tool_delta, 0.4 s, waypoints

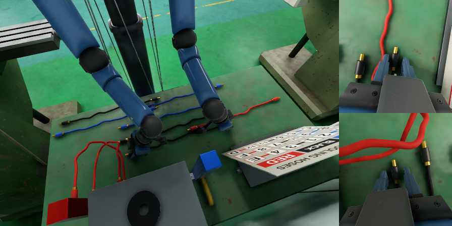R -182 650 178, -48 87 -14, -29 0 96, 36. L 244 649 307, 48 86 16, 30 0 -95, 29. Base. Camera 667, -3 87 50, 100 4 0

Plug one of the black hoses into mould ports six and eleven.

R500500500500500500464 L500500500500500500471 B500500500
